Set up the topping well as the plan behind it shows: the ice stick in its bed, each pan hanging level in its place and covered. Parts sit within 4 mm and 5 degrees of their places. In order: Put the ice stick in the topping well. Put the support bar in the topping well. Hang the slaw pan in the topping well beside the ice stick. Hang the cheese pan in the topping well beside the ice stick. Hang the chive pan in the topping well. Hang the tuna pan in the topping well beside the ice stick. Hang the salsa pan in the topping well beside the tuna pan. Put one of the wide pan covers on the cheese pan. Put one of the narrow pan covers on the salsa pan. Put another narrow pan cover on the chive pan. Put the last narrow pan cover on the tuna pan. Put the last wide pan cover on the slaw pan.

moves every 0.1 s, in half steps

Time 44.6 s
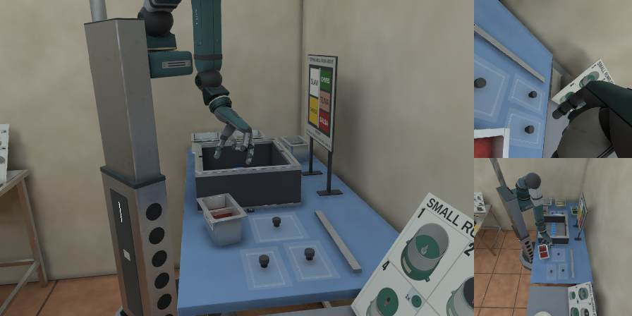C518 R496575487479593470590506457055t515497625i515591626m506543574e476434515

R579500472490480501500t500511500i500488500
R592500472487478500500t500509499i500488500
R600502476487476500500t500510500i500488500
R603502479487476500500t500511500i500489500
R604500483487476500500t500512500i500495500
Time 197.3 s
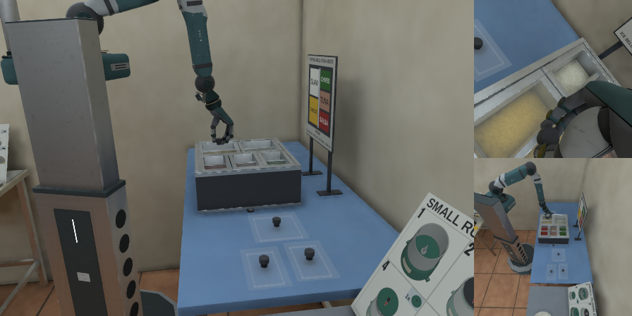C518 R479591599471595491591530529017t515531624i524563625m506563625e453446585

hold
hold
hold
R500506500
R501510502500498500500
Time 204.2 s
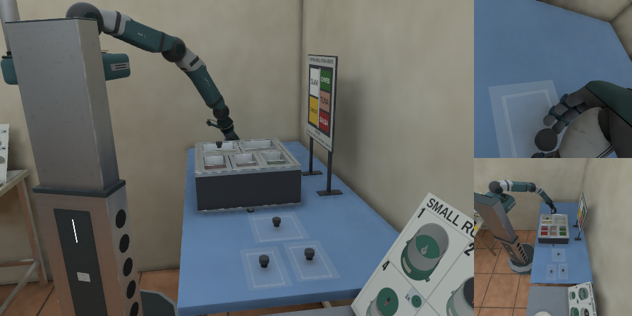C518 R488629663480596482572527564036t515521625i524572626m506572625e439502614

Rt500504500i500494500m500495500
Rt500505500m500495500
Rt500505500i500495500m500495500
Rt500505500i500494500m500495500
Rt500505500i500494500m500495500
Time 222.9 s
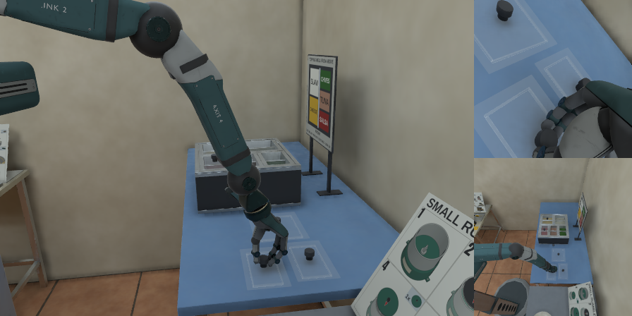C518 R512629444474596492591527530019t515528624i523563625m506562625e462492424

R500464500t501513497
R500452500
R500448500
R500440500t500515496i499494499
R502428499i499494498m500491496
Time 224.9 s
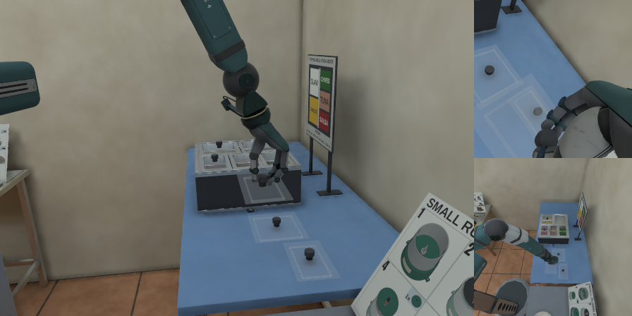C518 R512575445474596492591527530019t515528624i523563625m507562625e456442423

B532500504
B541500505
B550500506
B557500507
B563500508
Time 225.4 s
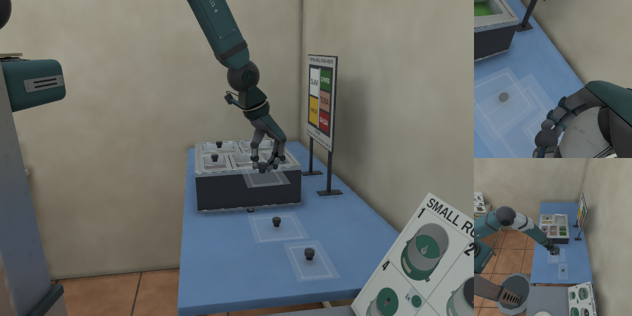C518 R514575471474596491591527532019t515528624i523563625m507562625e458442448

B566500509
B568501509
B568501510
B566501508
B562500507
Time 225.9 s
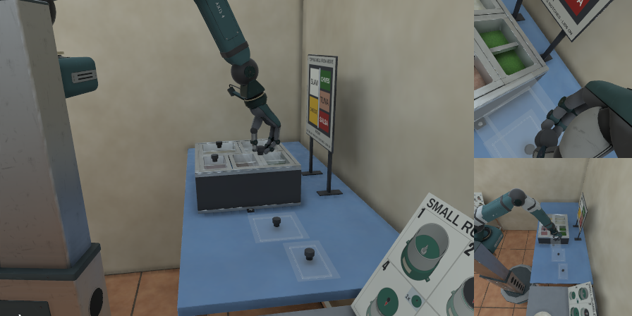C518 R516575511474596490590527535019t515528624i523563625m507562625e461442486

B556500506
B549500507
B540500506
B530500505
B520500503
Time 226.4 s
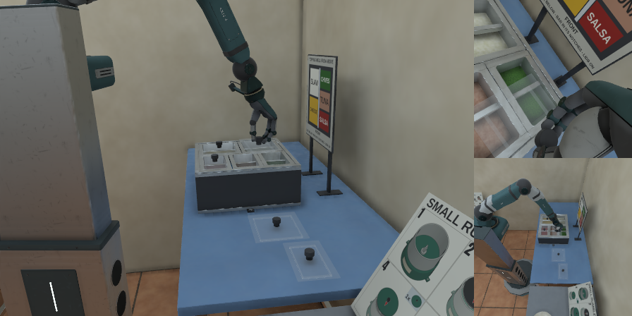C518 R516575538475596489589528536019t515528624i523563625m507562625e462442511

hold
hold
hold
hold
R499500504
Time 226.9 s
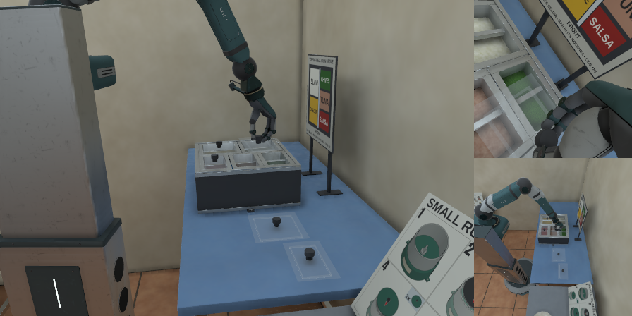C518 R516575540475596490589527537019t515528624i523563625m507562625e462442514

hold
hold
Ri500495499m499490496
hold
hold
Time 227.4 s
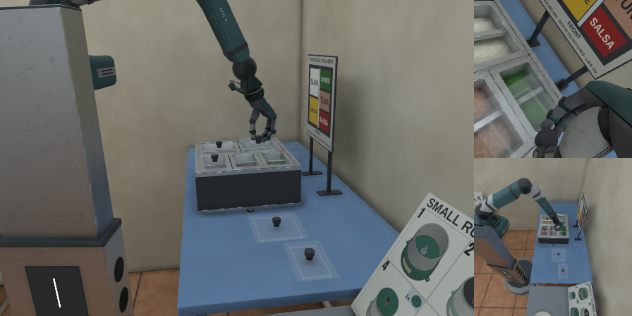C518 R516575541475596490589527537019t515528624i524563625m506562625e462442514

R513500515501502502500
R529500531503504501500
R545500548503506503500
R554504562503506503500
R558512568503508503500
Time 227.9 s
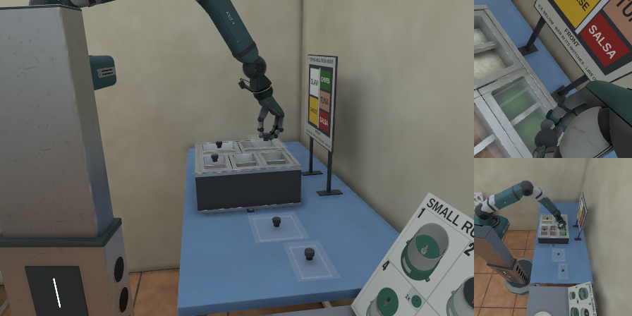C518 R525575550472596492589529534019t515528624i524563625m506562625e463449517

R552526563503508503500
R530542541503504501500
R509554516
R501552502
R499544498
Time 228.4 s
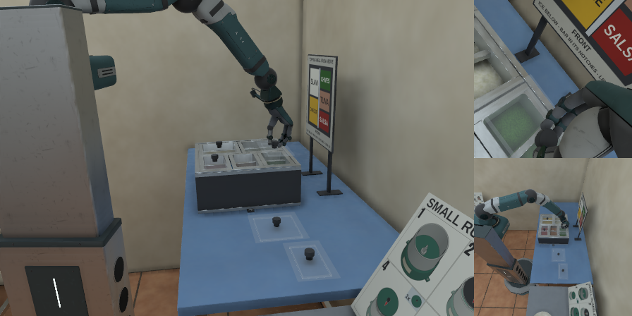C518 R532586559470595495590530531019t515528624i524563625m506562625e466466521

R499526498
hold
hold
hold
hold
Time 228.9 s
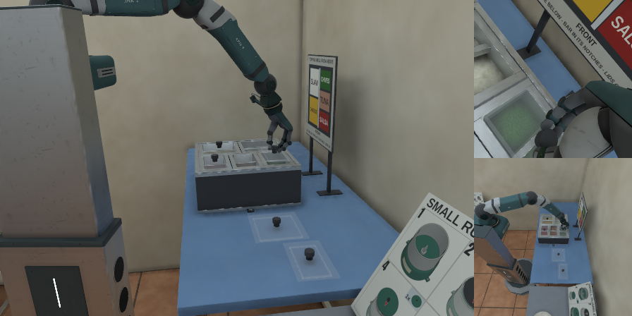C518 R532589559470595495590530531019t515528624i524563625m506562625e466469521

hold
R500508500502502499500
R500516500501502497500
R498520501
R499518503
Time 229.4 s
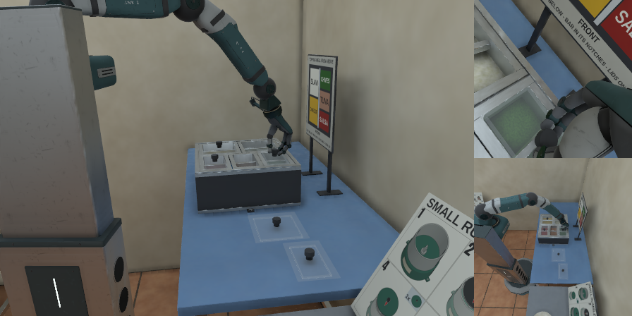C518 R532593559471596496591529531019t515528624i524563625m506562625e467471521

R501512502
R500504500
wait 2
Rt500511497i499496499m500493497
Rt500504499i500499500m500497499
Rt500499500i500501500m500501500
Rt500497500i500503500m500503500
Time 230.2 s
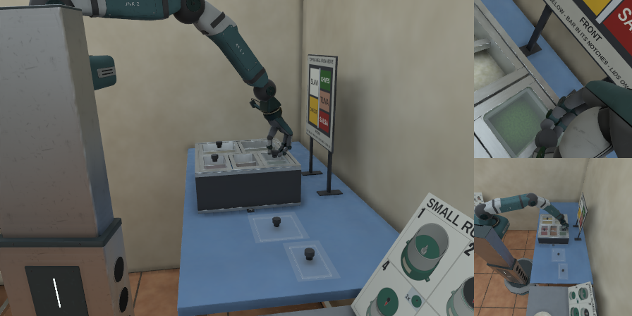C518 R532594559471596496591529531021t515527625i524564625m506562626e467472522

Rt500495500i500505500m500505500
Rt500490500i500512500m500514500
Rt500493500i500509500m500512500
Rt500496500m500508500
Ri500504500m500504500
Rt500501500
R500500500
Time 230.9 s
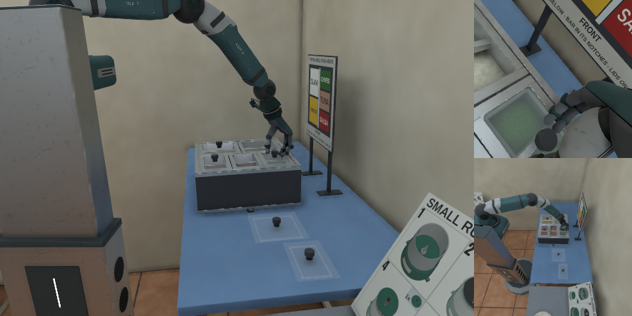C518 R532593559471596496591528531040t515519625i524574625m506574625e467472522

R500482500i499503501m500503501
R500460500t500498500i499504501m500504501
R500436500i500501500m500502500
R498426501m501500500
R500432500m500499500
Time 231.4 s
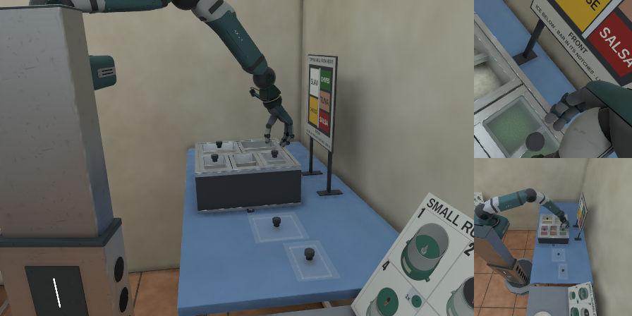C518 R532582559472596496591528531045t515518625i524577625m506578625e465461521

R500448500i500499500
R500472500
hold
hold
hold
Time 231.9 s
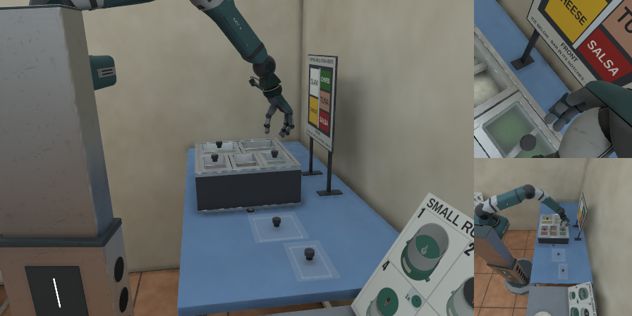C518 R532575559471596496591529531044t515517625i524576625m506577625e464456520

R508500480500504500500
R518500458500508500500
R528500432500510500500
R536500415499512498500
R538500402499514498500
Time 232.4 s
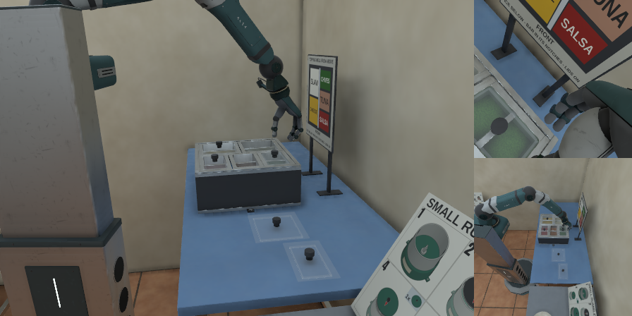C518 R538575544472596498593528523044t515517625i524576625m506577625e467455514

R533500395498516501500
R529500390498516501500
R529500388497516499500
R525500389497516499500
R521500388498516501500
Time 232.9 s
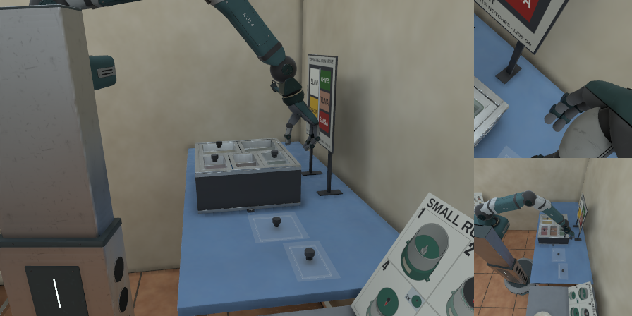C518 R545575515472596501596528508044t515517625i524576625m506577625e471454499

R514500386498516501500
R509500386497516499500
R507500384497516499500
R503500386498516501500
R497500385498516501500
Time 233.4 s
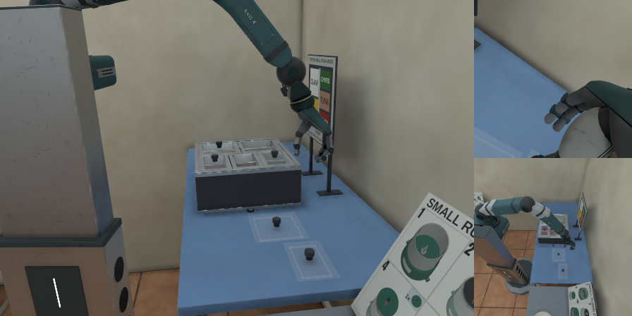C518 R547575486472596504596528493044t515517625i524576625m506577625e472454484

R492500385497514499500
R488502386497514499500
R486506387498516501500
R483524394498516501500
R480546406498514501500
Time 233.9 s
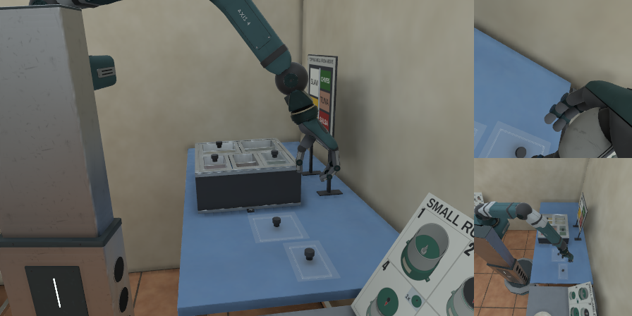C518 R543579457473596507594528480044t515517625i524576625m506577625e471454469

R485574435
R491596465498504501500
R496606487
R499604496499500498500
R499598498
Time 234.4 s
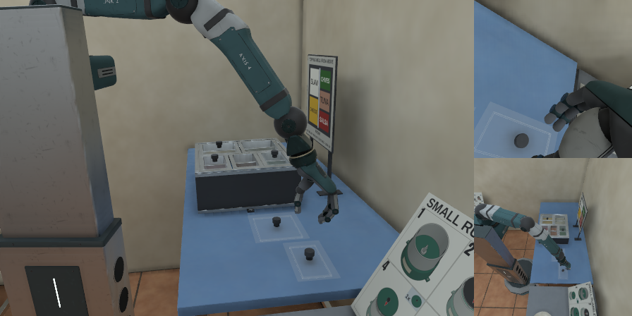C518 R542604450472596507593529477044t515517625i524576625m506577625e473475463

R500590500
R501572502
R499554503
R498528501
hold
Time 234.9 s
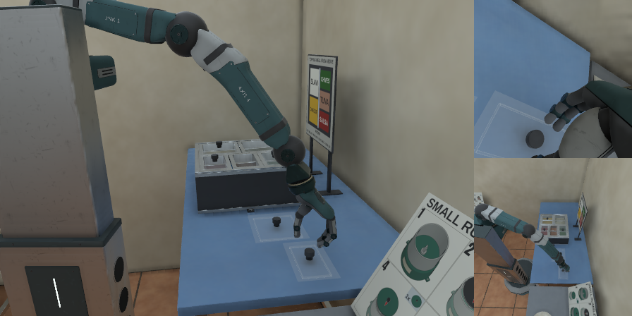C518 R542618450473596507593528477044t515517625i524576625m506577625e471493464

R500500500
hold
R500502500
R500514500
R502526499
R503534501
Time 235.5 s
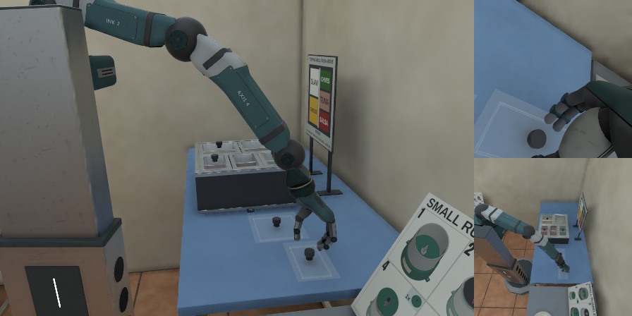C518 R542621450473596507593528477044t515517625i524576625m506577625e471497464

R503536501
R502534499
R502530499
R500518500
R500506500499500498500
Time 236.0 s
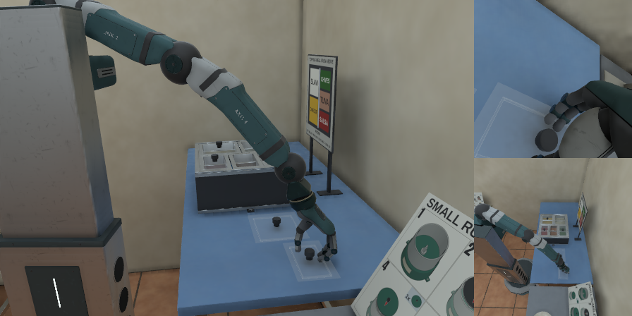C518 R542629450473596507593528477043t515517625i524575625m506576625e467509465

Ri500501500
Rt500505500i500496500m500495500
hold
Rt500505500i500496500m500495500
Rt500505500i500496500m500495500
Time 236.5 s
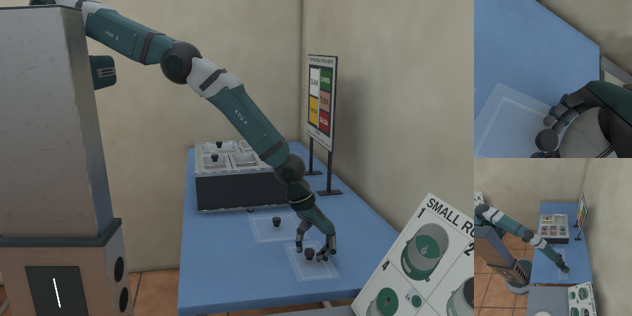C518 R542629450474596507593527477035t515522625i524571625m506572625e467509465

Rt500504500i500496500m500495500
Rt500505500i500496500m500495500
Rt500505500i500496500m500495500
Rt500505500i500496500m500495500
Rt500505500i500496500m500495500
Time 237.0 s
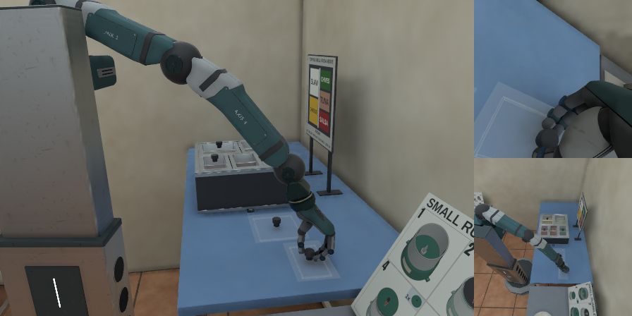C518 R542629450473596507593527477022t515528625i524566625m506565626e467509465

Rt500500499i500496500m500500499
Rt500503499i500499500m500498499
Rt500510497i500498499m500495498
Rt501516496i499495499m500492498
Rt501517495i499494498m500492497
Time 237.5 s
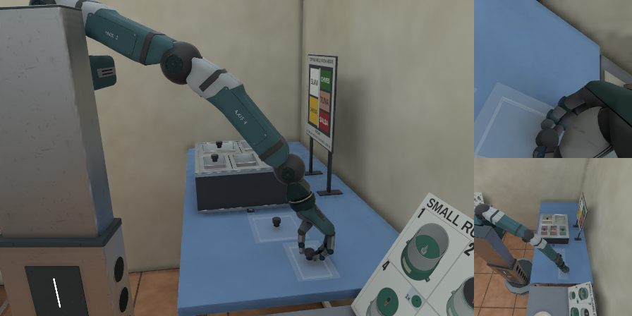C518 R542629450474596507593527477019t516530624i524564625m506564626e467509465

Ri499493498
Rm499491497
Rt501515496
hold
hold
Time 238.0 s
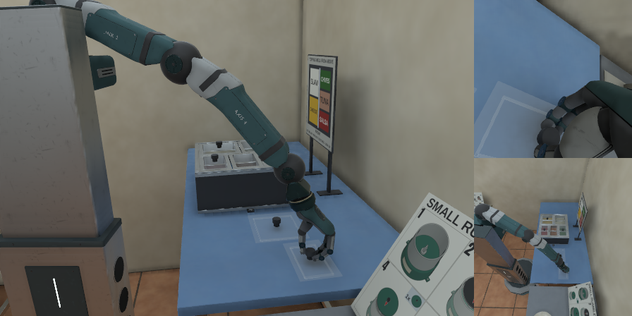C518 R542629450473596507593527477017t515531624i524563625m506563626e467509465

R500482500
R500462500
R500450500
R500446500
R500438500
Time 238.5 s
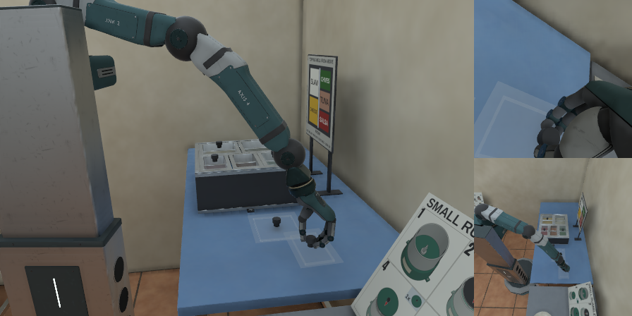C518 R542618450474596507593527477017t515531624i524563625m506563626e471496464

R500428500
R500412500
R500400500
R500394500
R497394499
